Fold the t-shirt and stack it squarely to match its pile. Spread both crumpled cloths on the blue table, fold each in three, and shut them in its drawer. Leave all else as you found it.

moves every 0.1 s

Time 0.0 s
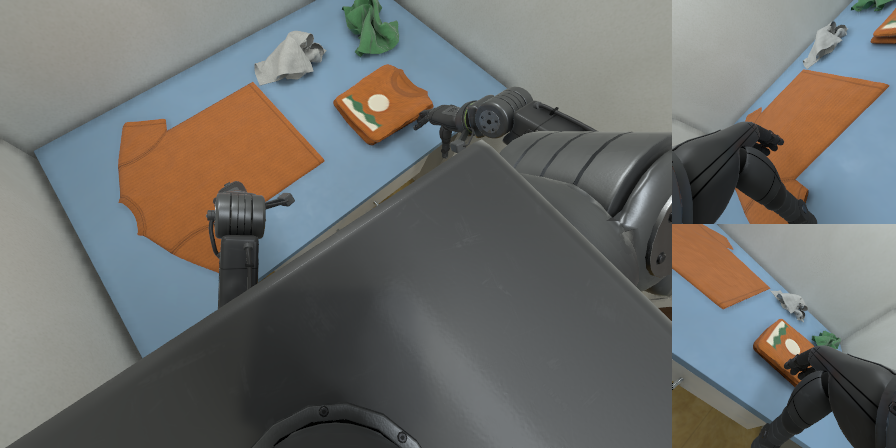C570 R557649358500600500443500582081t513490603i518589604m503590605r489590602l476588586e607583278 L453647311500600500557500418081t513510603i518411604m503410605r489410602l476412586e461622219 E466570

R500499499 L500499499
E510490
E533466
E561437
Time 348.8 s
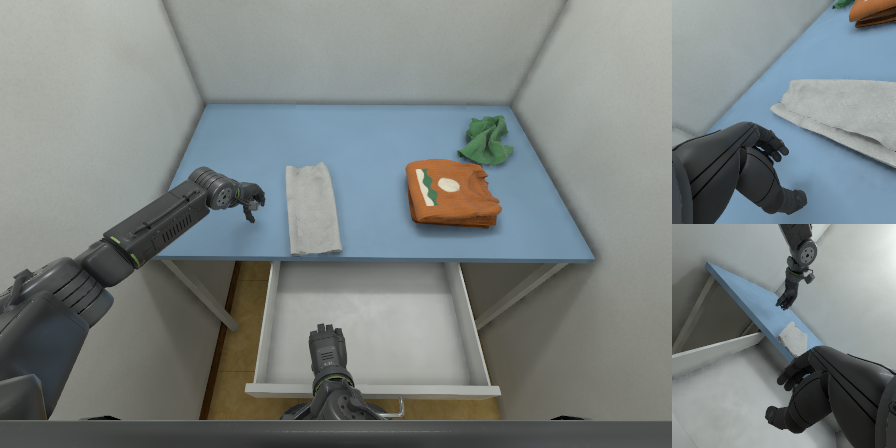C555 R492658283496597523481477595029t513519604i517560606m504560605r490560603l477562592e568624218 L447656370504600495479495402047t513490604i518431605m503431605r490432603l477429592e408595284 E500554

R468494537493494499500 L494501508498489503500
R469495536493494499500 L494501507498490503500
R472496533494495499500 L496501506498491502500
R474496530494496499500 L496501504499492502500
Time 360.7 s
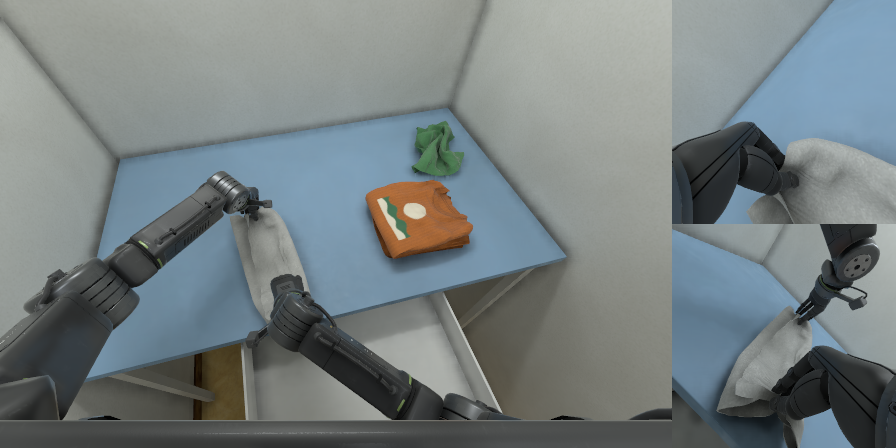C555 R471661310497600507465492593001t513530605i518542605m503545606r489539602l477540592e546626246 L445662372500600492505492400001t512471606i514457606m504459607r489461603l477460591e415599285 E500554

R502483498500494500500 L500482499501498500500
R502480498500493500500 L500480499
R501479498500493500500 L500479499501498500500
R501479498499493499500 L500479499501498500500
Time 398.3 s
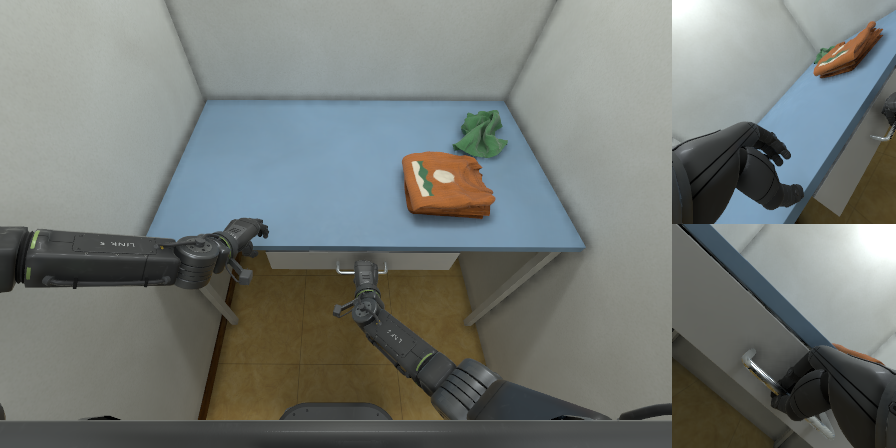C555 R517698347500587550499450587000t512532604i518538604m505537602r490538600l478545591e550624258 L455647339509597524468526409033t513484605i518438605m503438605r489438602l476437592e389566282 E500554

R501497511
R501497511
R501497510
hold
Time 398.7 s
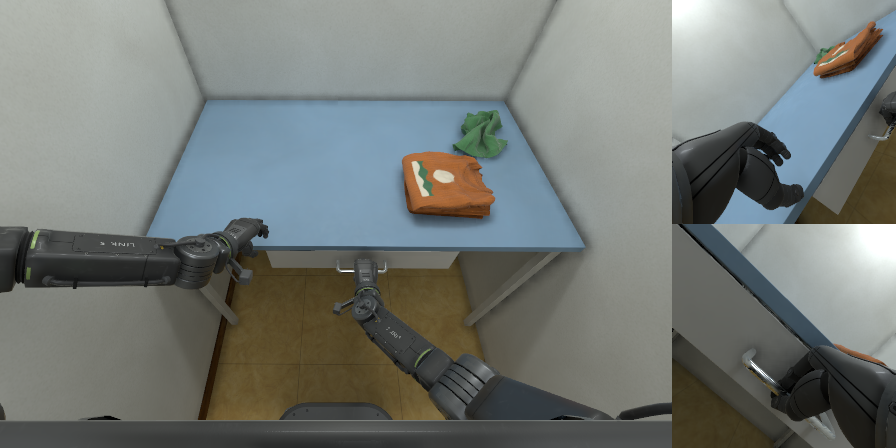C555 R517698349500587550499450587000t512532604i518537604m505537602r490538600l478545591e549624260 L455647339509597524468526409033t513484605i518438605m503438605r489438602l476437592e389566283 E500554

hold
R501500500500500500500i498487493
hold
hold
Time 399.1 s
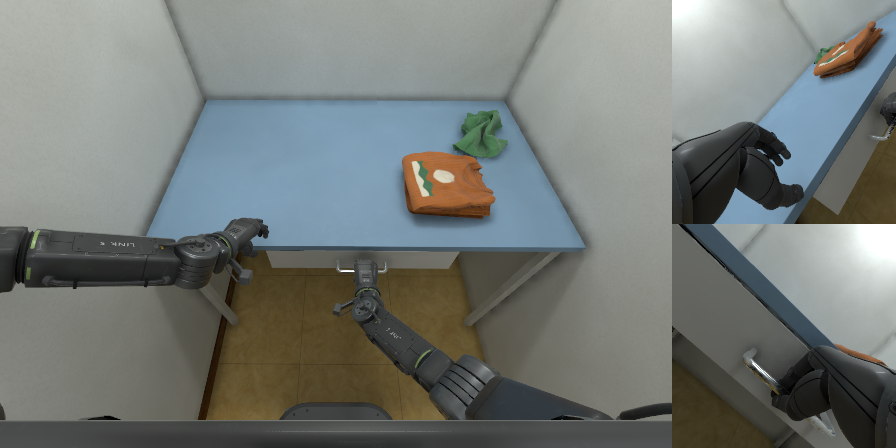C555 R517698348500587550499450587000t512534604i518539604m505537602r490538600l478545591e550624259 L455647339509597524468526409033t513484605i518438605m503438605r489438602l476437592e389566282 E500554

hold
R501499502i498485492
Rt503524488i498488494
R501498501t501508497i499496498m500499499
R501498500t500499500i499500500m500501500r500501500l500501500
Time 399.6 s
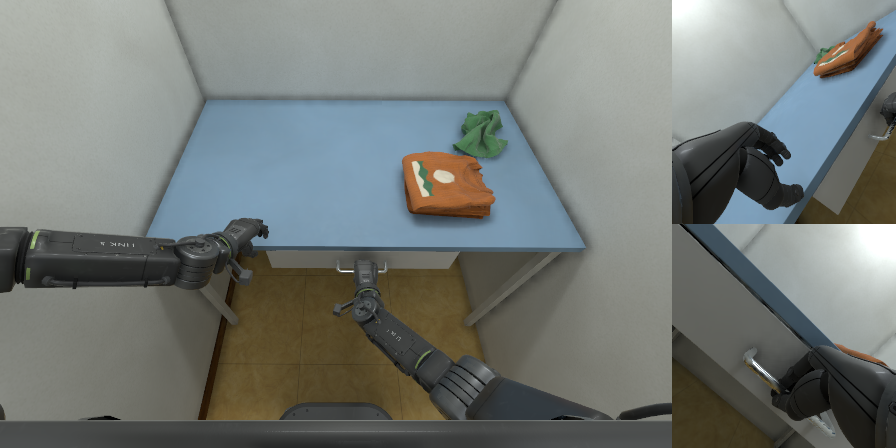C555 R517698348500587550499450587000t512534604i518540605m505538602r490538600l478545591e550624259 L455647339509597524468526409033t513484605i518438605m503438605r489438602l476437592e389566282 E500554

R501497499t500499500i500501500r500502500
R501497497t500499500i500502500m500502500r500503500l500502500
R501497495t500499500i501502500m500503501r500503500l500503500
R500497495t500495500i500510501m501507501r500507501l500506500
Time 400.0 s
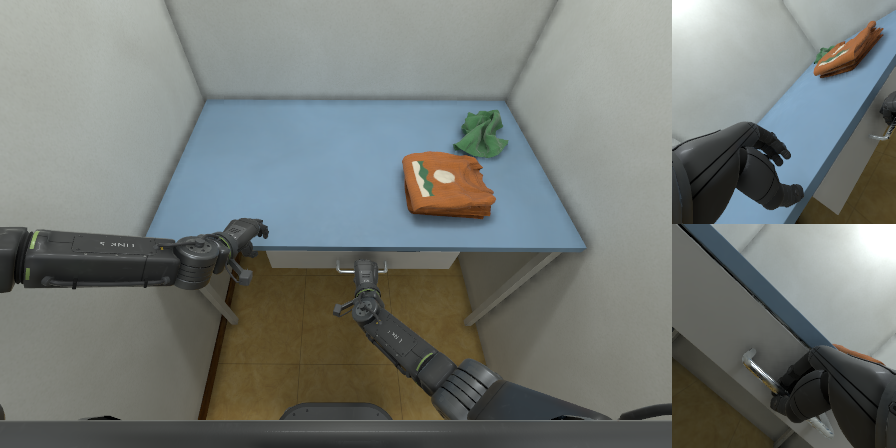C555 R517698347500587550499450587000t512530604i518542605m505539602r490541600l478547591e550624257 L455647339509597524468526409033t513484605i518438605m503438605r489438602l476437592e389566281 E500554

Rt500488500i500514501m500514502r499517502l499511500
Rt500487500i500515500m500517502r499516501l500510501
R501499499t500492501i500511500m499513502r500510500l500509500
Rt500498500m499508501r500506500l500505500
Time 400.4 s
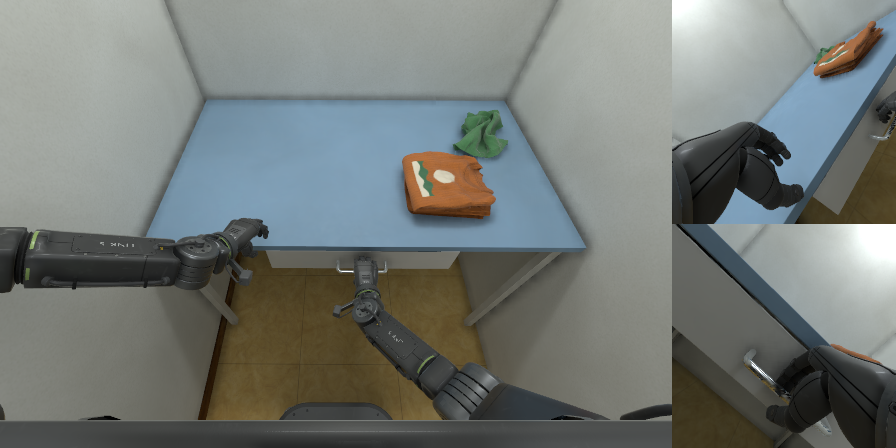C555 R517697346500587550499450587023t512520604i518555605m505554605r489556602l477558592e551625256 L455647339509597524468526409033t513484605i518438605m503438605r489438602l476437592e389566282 E500554

hold
Rm499502500
R501499499m499502500
Rm499502500 Lt500498500i500501500r500501500
R501497498m499503501 L502499499m500501500
R501495496 L503499500
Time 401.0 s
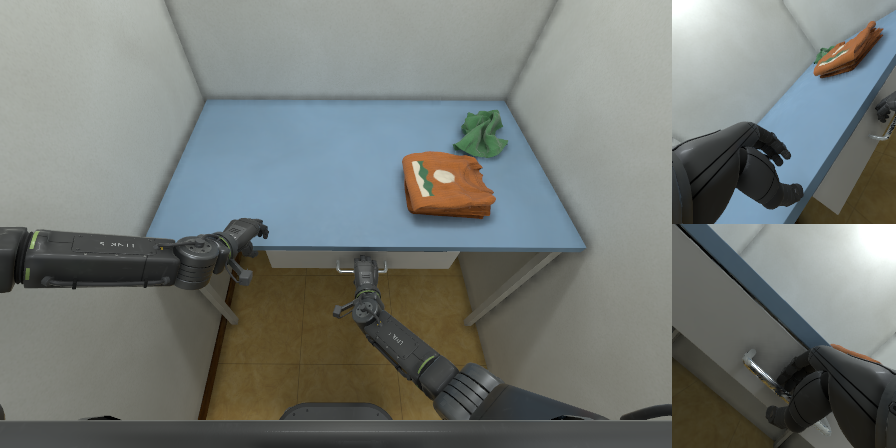C555 R517697346500587550499450587027t512519604i518559605m503559605r490560602l477561591e551625256 L455647339509597524468526409032t513482605i518439605m503438605r489439602l476437592e389566282 E500554

R501492493 L505498500499501501500
R500489491 L507498500
R500485490m501499500 L509498500498501501500
R501482488 L511498500498501501500
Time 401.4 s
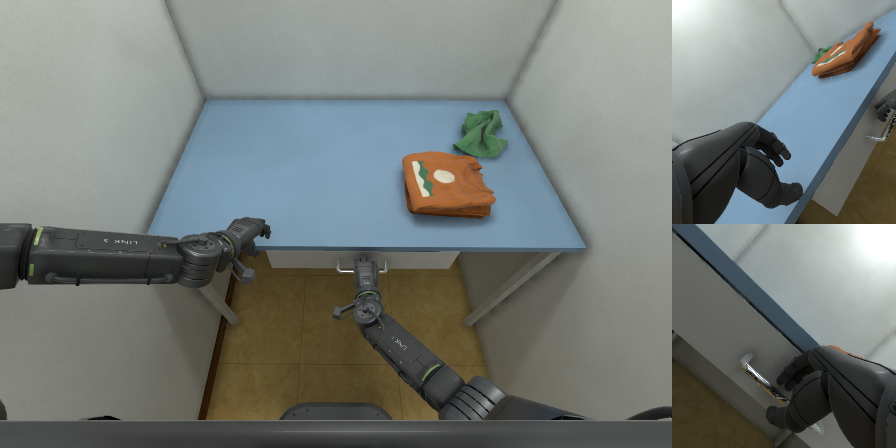C555 R517694344500587550499450587028t512519604i518559605m503561606r490560602l477561591e553626251 L457647339509597523467524409030t513482605i518439605m503439605r489439602l476437592e390565283 E500554

R501477487 L514498501497501501500
R502473487500500500500e513503475 L517498502497501502500
R504468487498500500500e523501481 L521497503497501502500
R509464488496499500500e534499488 L523497503497501502500
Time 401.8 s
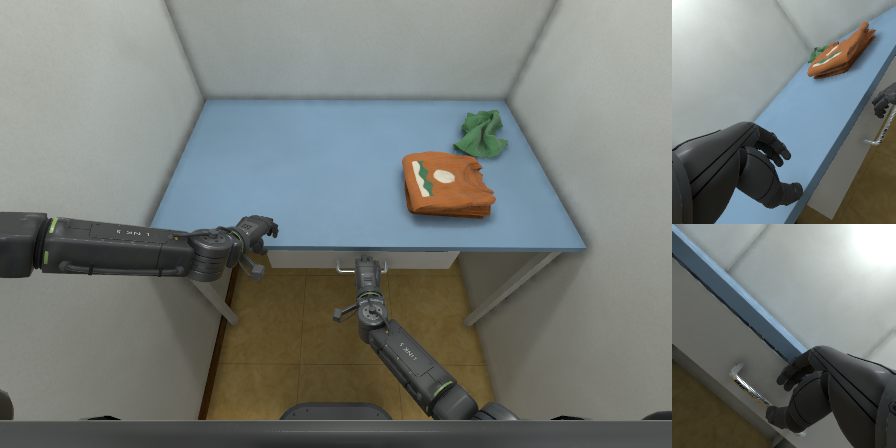C555 R517686340500587549499451587028t512519604i518559605m504560606r490560602l477561591e557627243 L462647340507598520465521409030t513482605i518439605m503439605r489439602l476437592e394565287 E500554

R514461487494499500500e541496491 L527497504497501501500
R519459487493498500500 L529498504496501501500
R523458487492498500500 L532498505496501501500
R526457488492498501500 L533497505496501502500e529496523
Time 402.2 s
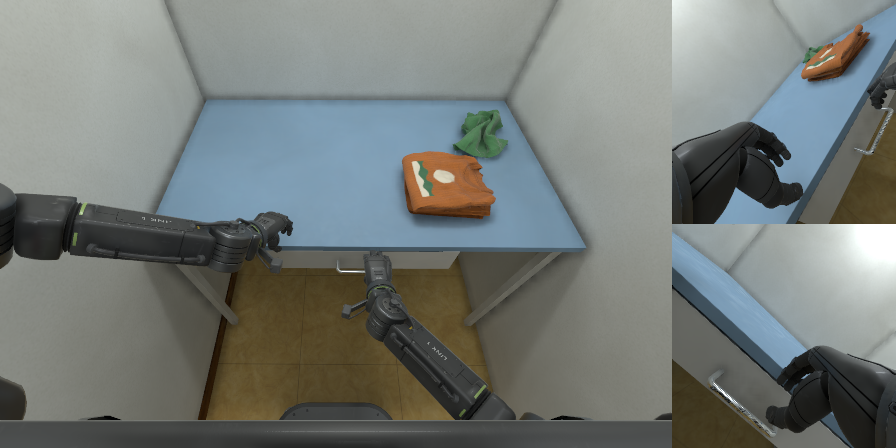C555 R522674336500590543498457590028t512519604i518559605m504560606r490560602l477561591e570625239 L470646341506599515464517408030t513482605i518439605m503439605r489439602l476437592e400564293 E500554

R527457491492498500500 L533498506e531496523
R528459494492499500500 L534498506497501502500e531497521
R527461497492499500500 L533499506497501501500e531498519
R526463500493499500500 L533498506496501501500
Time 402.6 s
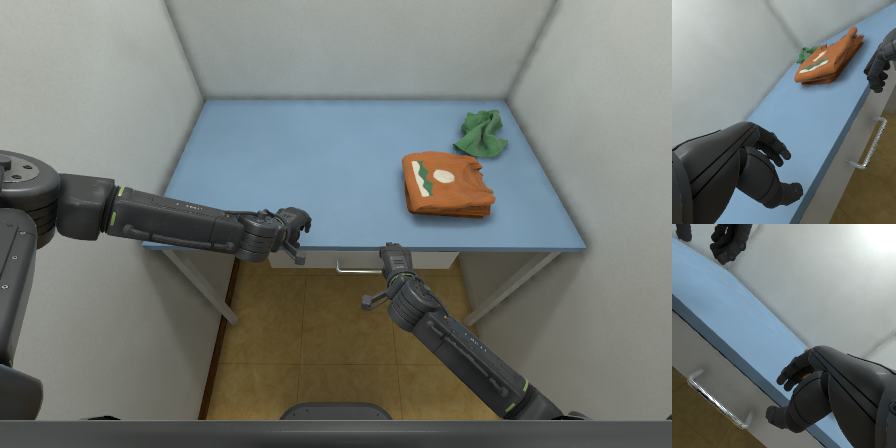C555 R531661334499594535497465594028t512519604i518559605m504560606r490560602l477561591e583621240 L481646343504599512463512408030t513482605i518439605m503439605r489439602l476437592e409563300 E500554

R526465504493499500500 L532499505497501501500
R526467508493499500500 L532499505497501502500
R526468512493499500500 L532499505496501502500
R527469515493499499500 L533499505496501502500e533496513
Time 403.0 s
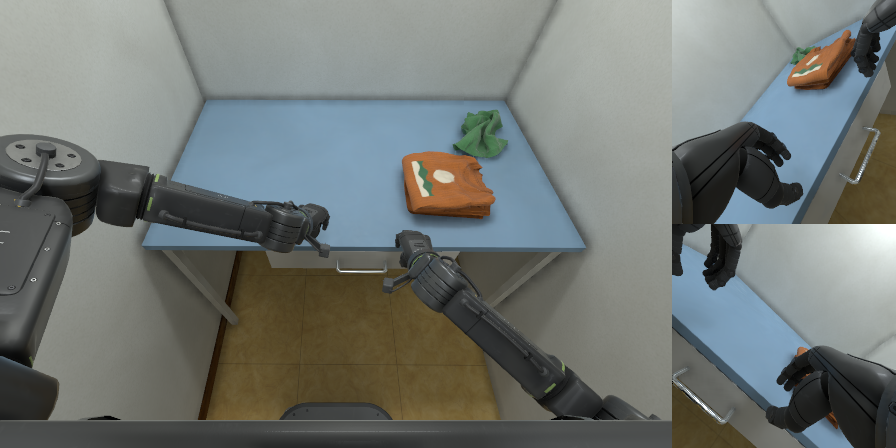C555 R539650336498596527496473596028t512519604i518559605m504560606r490560602l477561591e592616245 L491646345503600508462508408030t513482605i518439605m503439605r489439602l476437592e419563305 E500554

R527469517493500499500 L533499505496501501500e534496512
R527471519493500499500 L532499505497501501500e532496510
R525474520494500500500 L529499505497501501500
R523477520495499500500 L526499504498501501500
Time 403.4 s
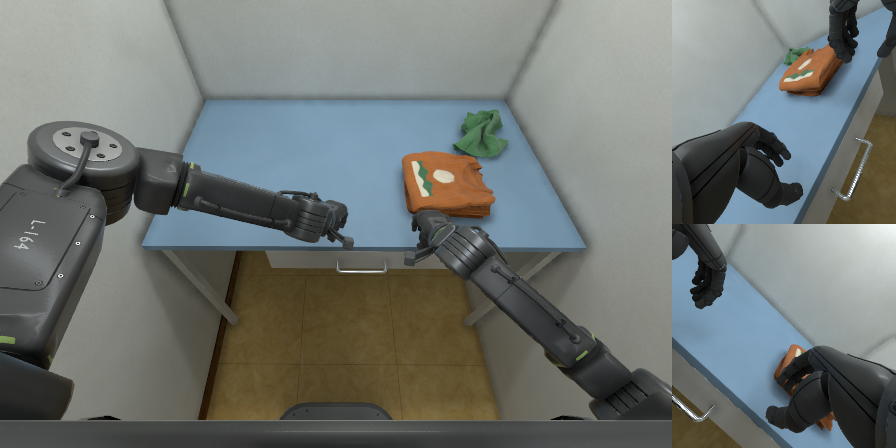C555 R548641341499598520495480598028t512519604i518559605m504560606r490560602l477561591e598610252 L501646347501600503461503408030t513482605i518439605m503439605r489439602l476437592e429561309 E500554

R519481518496500500500 L523499503498501501500
R517484516496500500500 L519499502498501501500e517506502
R512488513497500500500 L515499502e513507501
R509490510 L511499502e509509500
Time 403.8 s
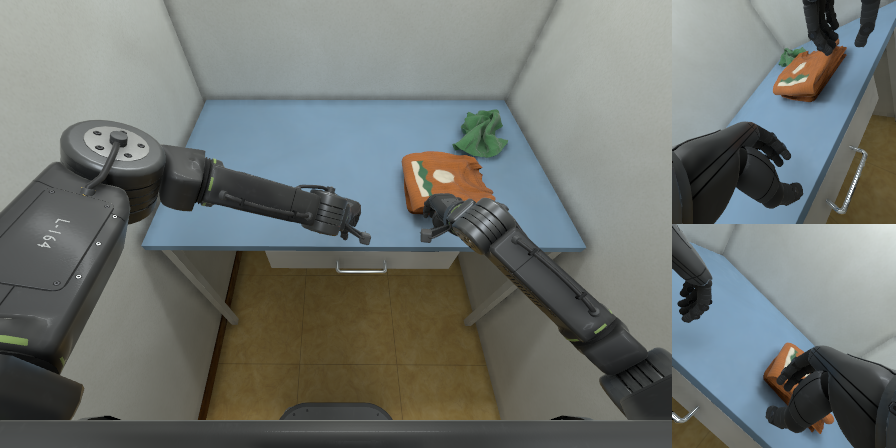C555 R554636347499599515495485599028t512519604i518559605m504560606r490560602l477561591e601606257 L508646348500600501460500408030t513482605i518439605m503439605r489439602l476437592e436562310 E500554

R506494506499500500500
hold
hold
hold
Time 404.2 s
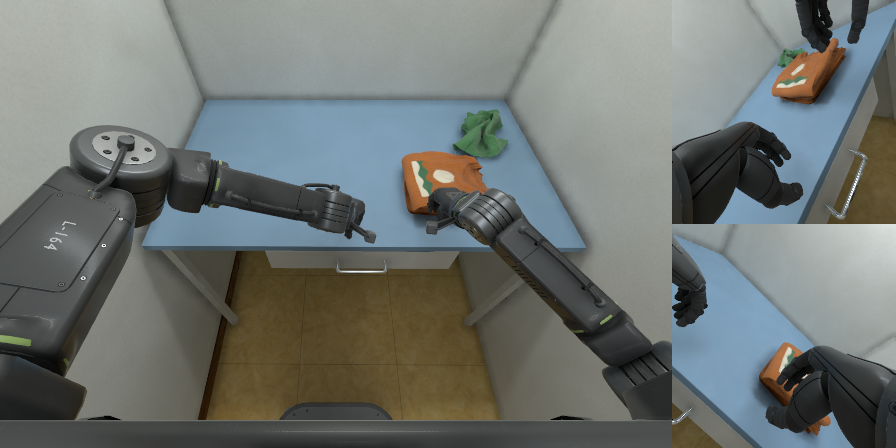C555 R555634349499599514495486599028t512519604i518559605m504560606r490560602l477561591e602604259 L510646349500600500460500409030t513482605i518439605m503439605r489439602l476437592e437564310 E500554

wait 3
R497499499 L498499498
R497499498
hold
hold
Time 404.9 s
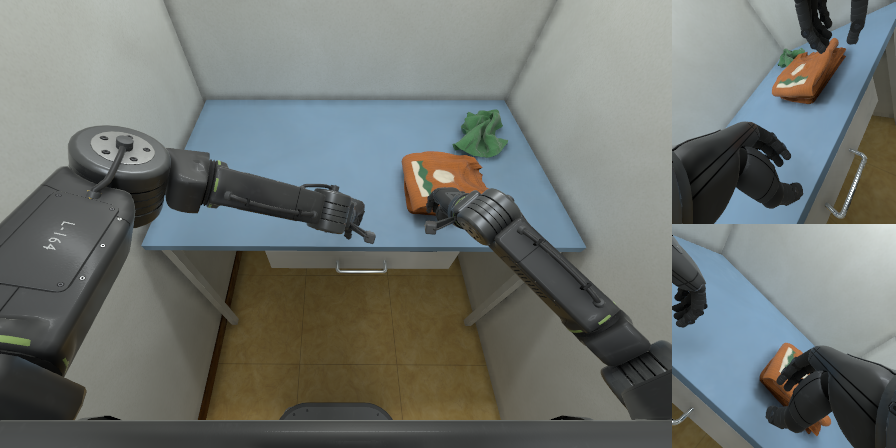C555 R555634349499599514495486599028t512519604i518559605m504560606r490560602l477561591e601605259 L509646349500600500460500409030t513482605i518439605m503439605r489439602l476437592e437564309 E500554

hold
hold
B501500499
B505499498
B512498495
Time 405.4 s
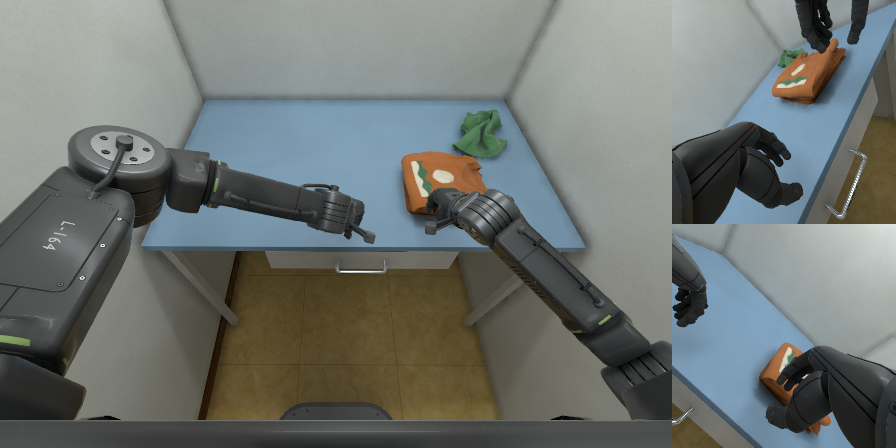C555 R555634349499599514495486599028t512519604i518559605m504560606r490560602l477561591e602605259 L509646349500600501460501409030t513482605i518439605m503439605r489439602l476437592e437564310 E500555

B518497492
R500501502 L500501502499500500500 B524496489
B530494487
B536493485
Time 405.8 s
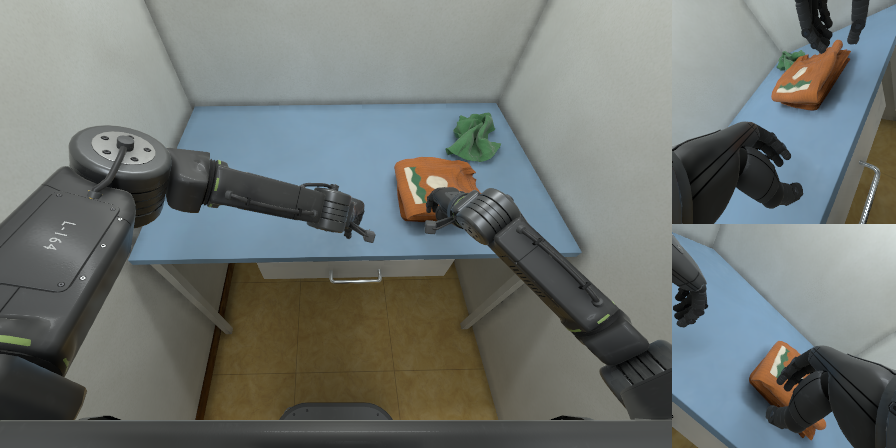C555 R555634349499599514495486599028t512519604i518559605m504560606r490560602l477561591e602605260 L510646349500600500460500409030t513482605i518439605m503439605r489439602l476437592e437564310 E500555

B541492483
B545492481
L499499499 B549491478
B553490477
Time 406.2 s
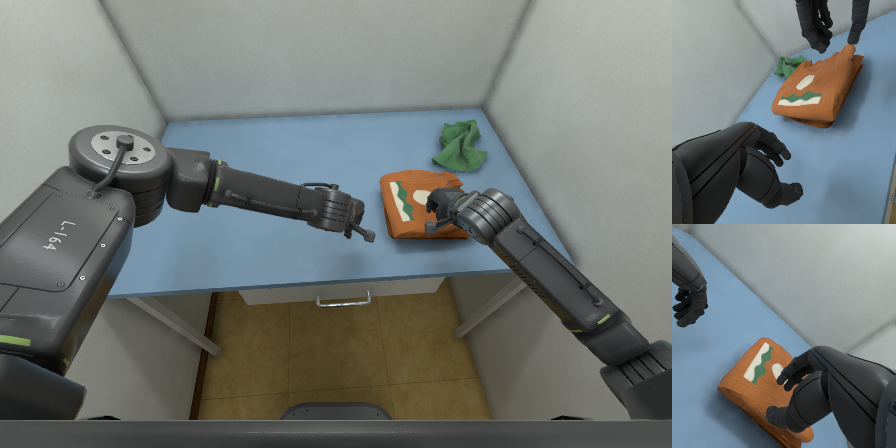C555 R555634349499599514495486599028t512519604i518559605m504560606r490560602l477561591e601605259 L509646349500600500460500409030t513482605i518439605m503439605r489439602l476437592e437564310 E500555

B556489476
B558488475
B560488474
B561488473
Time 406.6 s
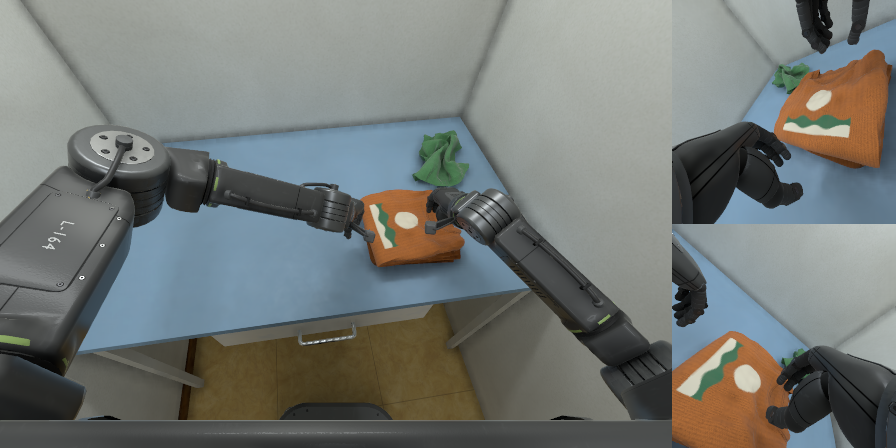C555 R555634349499599514495486599028t512519604i518559605m504560606r490560602l477561591e602605259 L509646349500600500460500409030t513482605i518439605m503439605r489439602l476437592e437564310 E500554

B561488473
B560488474
B560489475
B558489475
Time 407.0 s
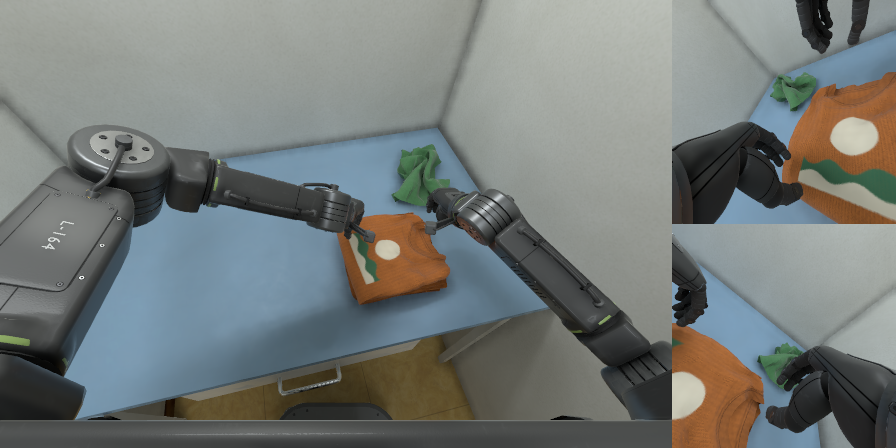C555 R555634349499599514495486599028t512519604i518559605m504560606r490560602l477561591e602605261 L509646348500600500460500409030t513482605i518439605m503439605r489439602l476437592e438563313 E500554

B556489475
B553489477
B549490479
B545491480
